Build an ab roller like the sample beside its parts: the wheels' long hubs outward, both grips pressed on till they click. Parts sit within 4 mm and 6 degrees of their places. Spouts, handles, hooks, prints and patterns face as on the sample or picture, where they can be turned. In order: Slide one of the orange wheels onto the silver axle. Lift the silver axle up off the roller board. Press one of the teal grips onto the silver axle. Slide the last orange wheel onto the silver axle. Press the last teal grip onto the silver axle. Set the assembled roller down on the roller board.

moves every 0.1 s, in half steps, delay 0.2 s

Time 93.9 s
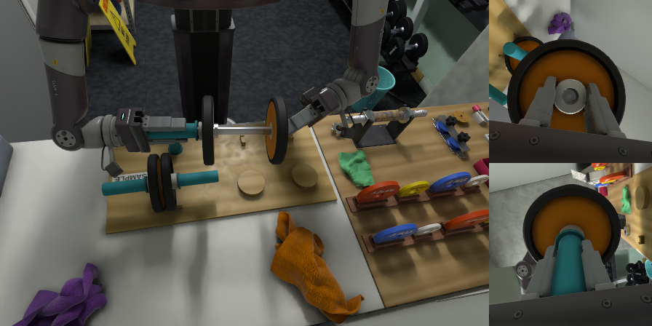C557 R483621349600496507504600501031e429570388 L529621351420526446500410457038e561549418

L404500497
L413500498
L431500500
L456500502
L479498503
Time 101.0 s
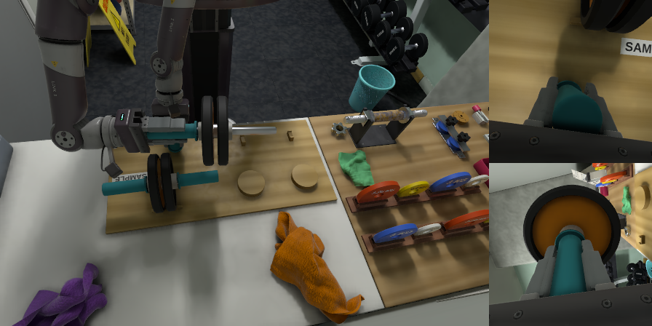C557 R483621349600495507505600501031e430570388 L468670376502591458401497489033e489558430

L560424554516492530500
L564426559519492534500
R502496504499500497500 L563428561519492534500
L561426559519492534500
L561424559519492534500
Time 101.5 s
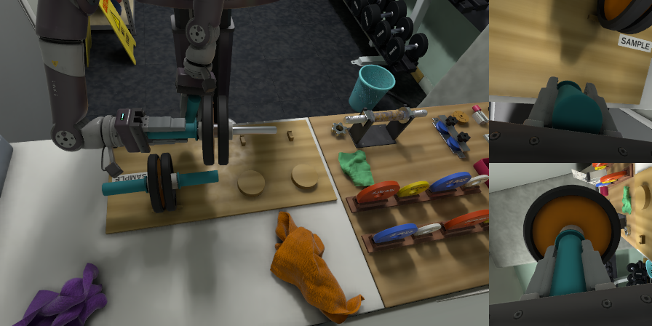C557 R483621349600495507505600501031e430570388 L481650388480593469405473481033e508535437

R501494503 L561424559519492534500
L561426557517492535500
L561432542515492536500
L561440523510492535500
L560454492505492537500
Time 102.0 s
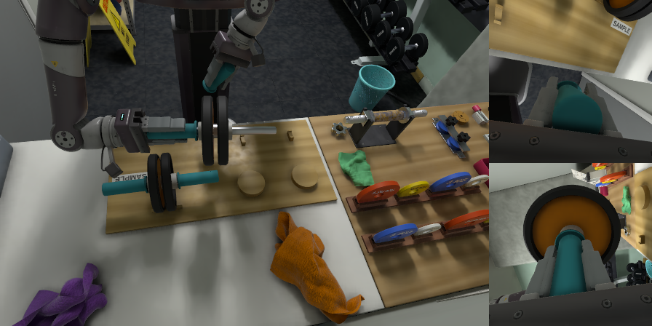C557 R483621349600495507505600501031e430571388 L497631401454586479419449469033e528518442

L560468460497492537500
L562476438493490536500
L562480431490488537500
L562480428490488537500
L562480428489488536500
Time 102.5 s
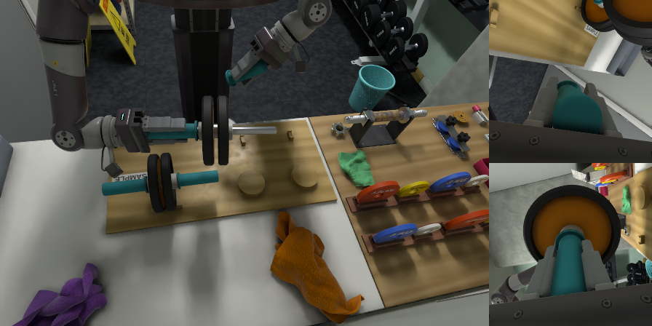C557 R483621349600496507504600501031e430570388 L513623391430567474442426465033e546522436

L563480429489490536500
L563480429488488537500
L563480429489488538500
L562478428490488537500
L562478428490488534500
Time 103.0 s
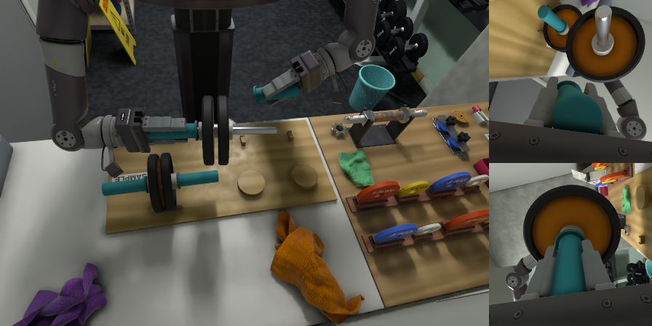C557 R483621349600496507504600501031e430570388 L530618372416539462473409468033e562538428

L557480435491488532500
L543484452492490526500
L527488470493494517500
L512492486
hold
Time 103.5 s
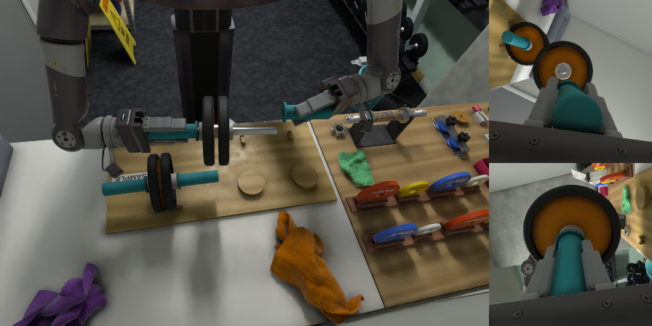C557 R483621349600496507504600501031e430570388 L543614357412514455498404473033e571554423

L499496502500498500500
hold
L499500502
L497508493
L491516485
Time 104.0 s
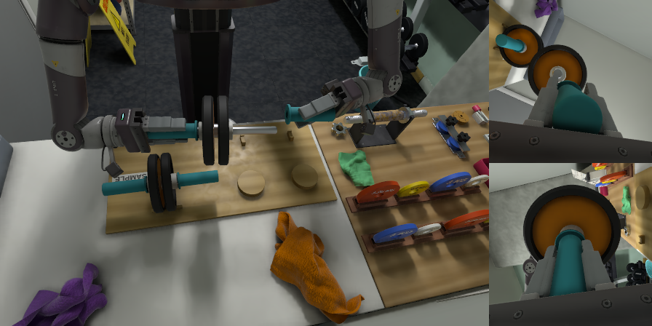C557 R483621349600496507504600501031e430570388 L543614357412513454500404473033e571554423

L487526477500498500500
L482530474
L474522481
L468510491
L448502499
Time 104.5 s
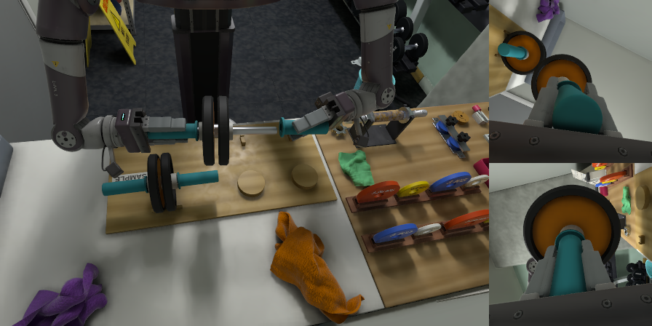C557 R483621349600496507504600501031e430570388 L539620351413513453500404473033e568562420

L428500501
L413500498
L411500497
L426500499
L444500502
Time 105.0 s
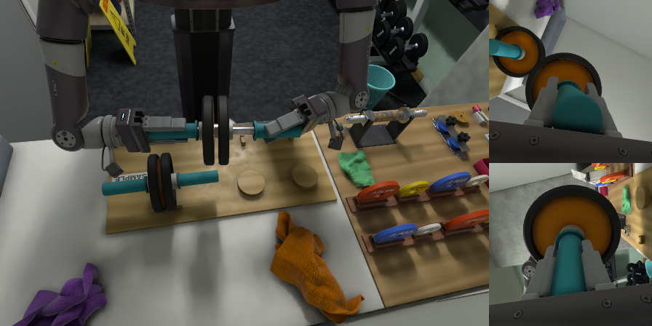C557 R483621349600496507504600501031e430570388 L521621349413513453500404473033e558559417

L458500501
L464500500
L458500501
L454500501
L454502501
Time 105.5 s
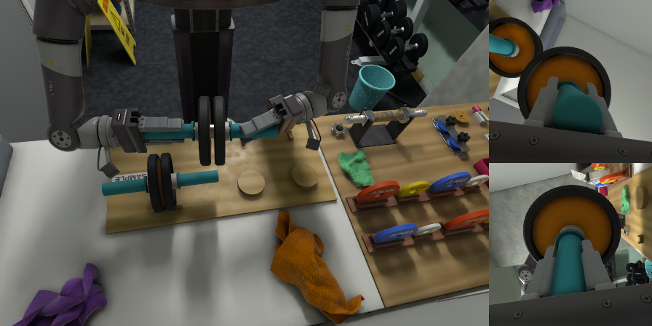C557 R481621349600496507504600501031e428570388 L512622348413513453500404474033e552558415

L454502501
L458502501
hold
hold
L485504505
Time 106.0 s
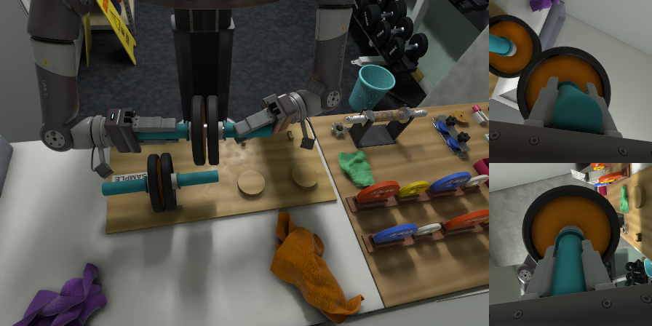C557 R478621349600496507504600501031e427571388 L509621348413513452500403474033e550557415

L506502506
L523502505
L530500505
L523500505
L513498506
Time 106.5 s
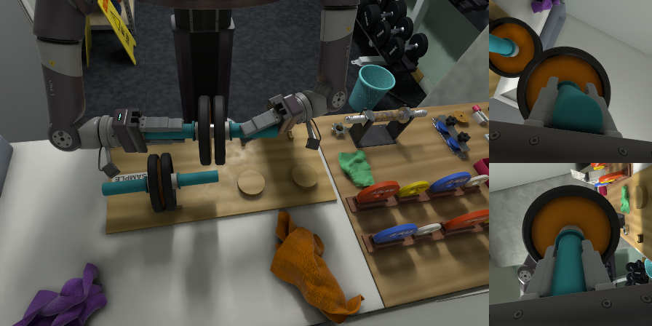C557 R483622349600496507504600501031e429570388 L514622349413513453500404474033e553558416

L507498504
hold
hold
hold
L507500504500500500537
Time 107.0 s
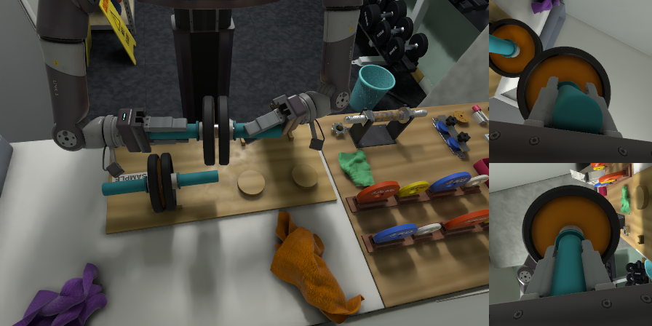C557 R483621349600496507504600501031e430570388 L514621349413513453500404474033e554558416

hold
hold
L502496504
hold
R498494503 L511496505
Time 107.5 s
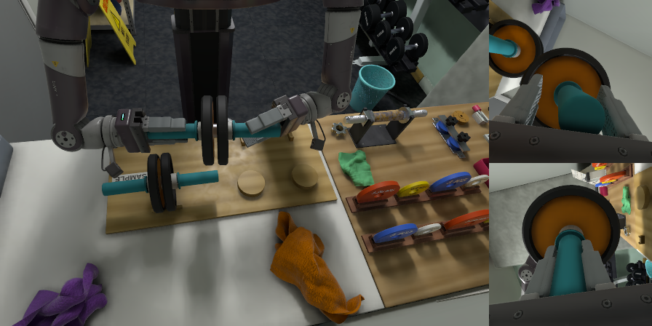C557 R483621349600496507504600501031e430570388 L515622349413513453500404474070e554558416

R493494503 L526496505
R486496510 L552496505
R479498517 L577496507
R474506543499500497500 L588494512
R472514572 L584492514
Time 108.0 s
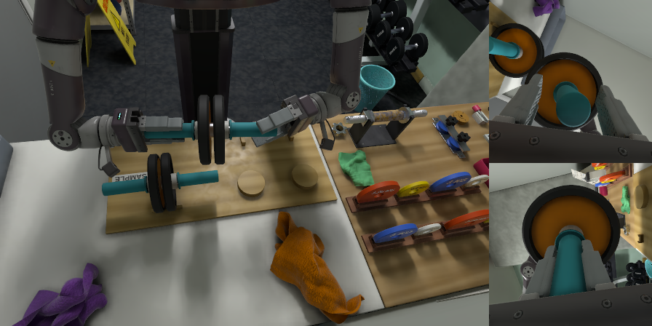C557 R480622350600496507504600500031e428570388 L525621349413513453500404473070e560560417

R471522591498502499500 L566490520
R472530597 L546486525
R482552582501500498500e475524502 L533484529
R495574559 L526484529
R506596538499500497500 L525484528
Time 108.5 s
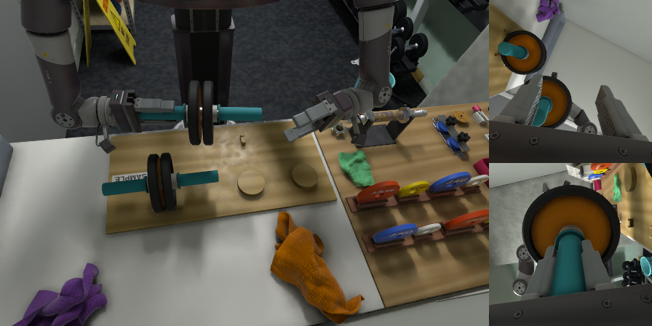C557 R473630370600498505502600500031e420568390 L541619355413513453500404473070e570559421

R514606526 L525484528
R515602522 L525484531
R511588519501502498500 L524484533
R507562514 L525484531
R504538508 L524484530
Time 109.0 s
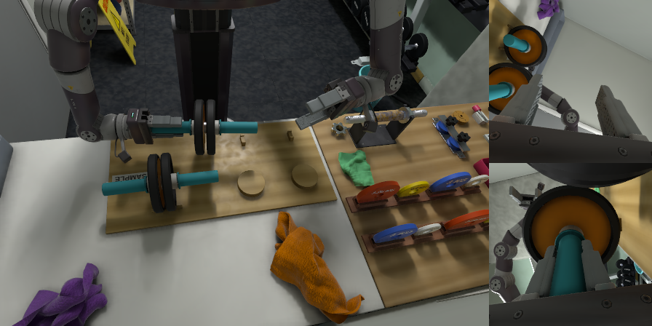C557 R475654376600498506502600500031e421588393 L547616361413513452500404473070e573555425

R501518503 L516488523
R501508503499500497500 L512492515
R499502502 L504494508
R501498503 L501496506
hold
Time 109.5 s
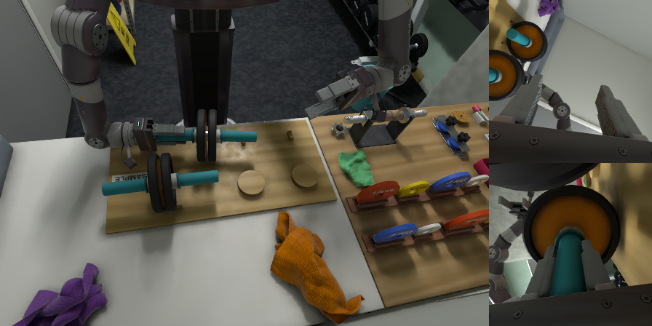C557 R476663377600498505502600500031e422600396 L552613366413513453500404473070e577552429

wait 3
L499498502
R499494502
hold
L498498503
R498496503
hold
hold
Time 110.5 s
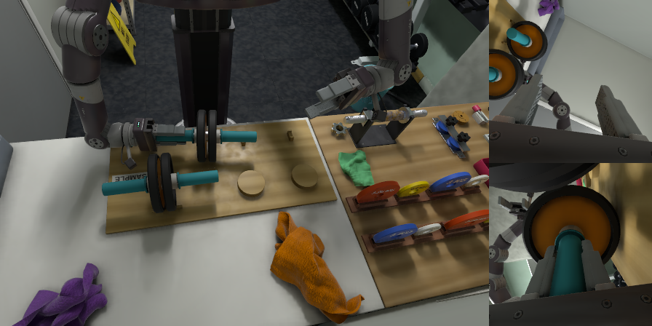C557 R476663377600498505502600500031e422600396 L552613366413513453500404473070e577552429

R499498502
R501502503500500500539
R501502503
hold
hold
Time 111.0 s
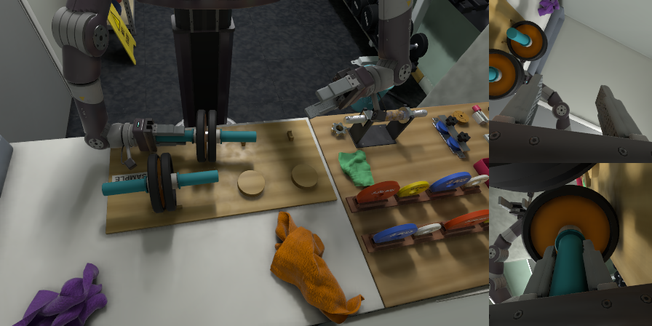C557 R476664377600499505501600500064e422600396 L552613366413513453500404473070e577552429

R494498501
R480498501
R460496500
R430494497
R410490498
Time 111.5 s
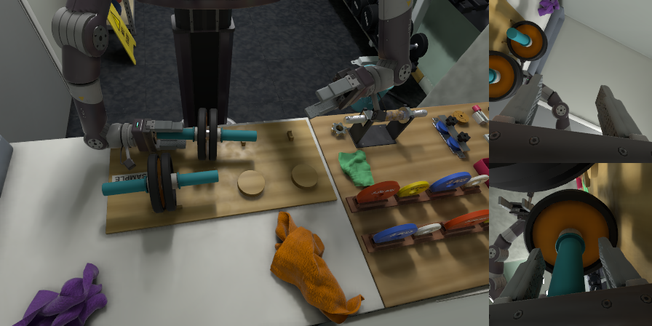C557 R473664377600498505502600500070e419601398 L552613366413513453500404473070e577552428

R406480501
R417460503
R437434509
R455412514
R465402517
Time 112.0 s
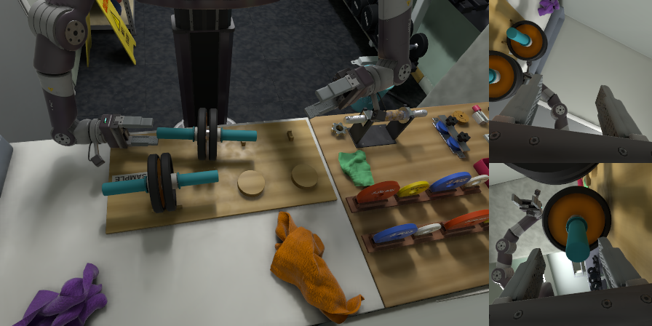C557 R451658377600499505501600500070e405595401 L552613366413513453500404473070e577552429

R472410517
R480434513
R487458508
R495478504
hold
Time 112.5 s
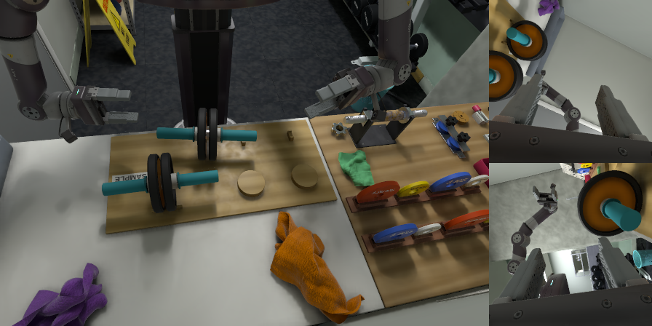C557 R444639380600499505501600500070e399577400 L552613366413513453500404473070e577552428

hold
hold
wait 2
R501500503
hold
hold
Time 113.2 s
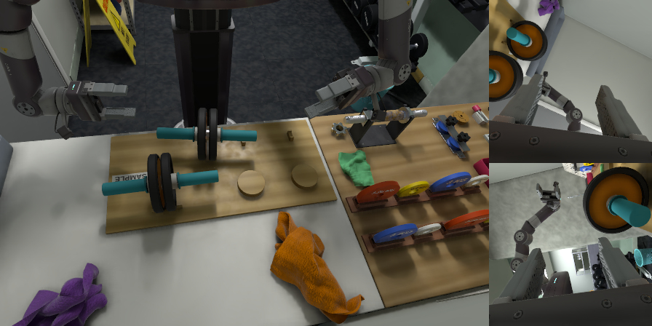C557 R443637381600499505502600500070e398575400 L552613366413513453500404473070e577552428

hold
hold
hold
hold
hold
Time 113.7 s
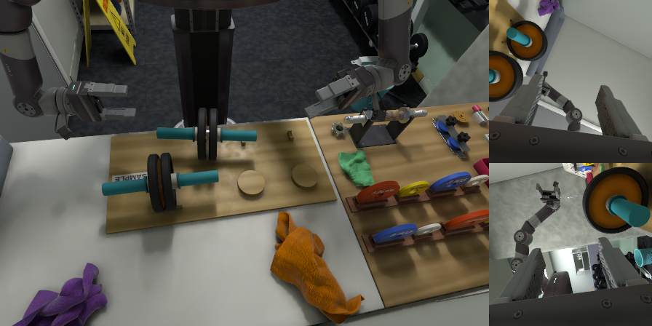C557 R443637381600498505502600500070e398575400 L552613366413513453500404473070e577552428

hold
hold
hold
hold
hold
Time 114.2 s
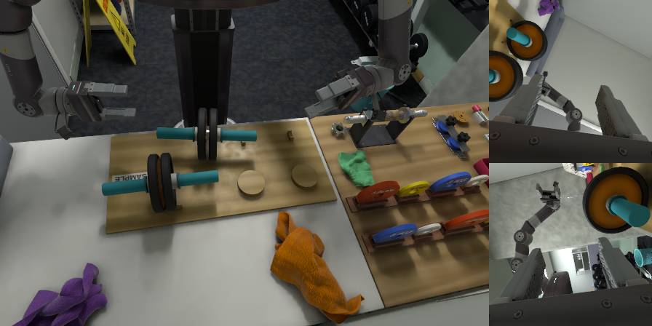C557 R443637381600498505502600500070e398575400 L552613366413513453500404473070e577552428

done
